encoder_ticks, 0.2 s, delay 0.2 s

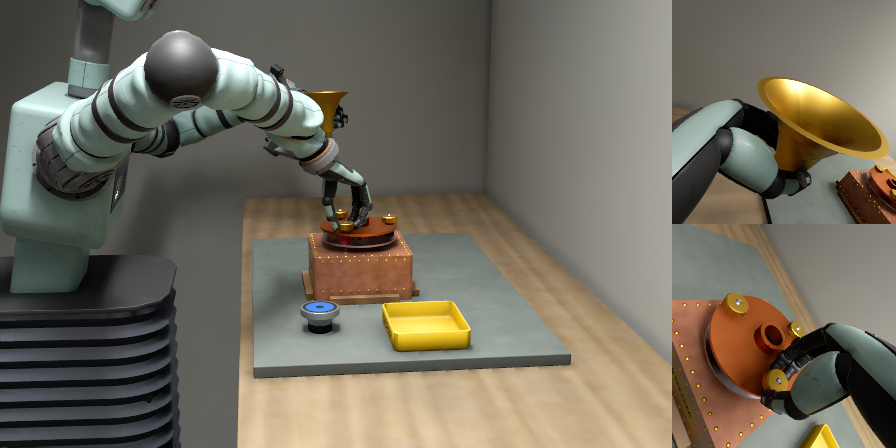R joints 128 79 -114 126 -118 49 -136, 492 -165 981, 0 0 -100, 90 43 0, 19, tips 12 23 104, 20 55 105, 5 55 104. L joints 17 74 14 106 139 -58 51, 498 303 1078, 0 -95 -31, -100 0 0, 28, tips 13 -18 104, 20 -59 105, 5 -60 105. Torso joints 188. Base. Camera 349 -1661 1363, 8 97 -25, 100 -9 -1
3502,2943,755,3481,706,2603,506,19,12,23,104,20,55,105,5,55,104,2244,2888,2202,3253,3634,1394,2627,28,13,-18,104,20,-59,105,5,-60,105,188,0,0,2048

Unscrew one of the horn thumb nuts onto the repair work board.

3564,2819,738,3496,554,2918,925,24,12,20,104,20,57,105,5,57,104,2244,2891,2205,3254,3637,1393,2630,14,15,-31,101,20,-51,104,4,-54,104,186,0,0,2048
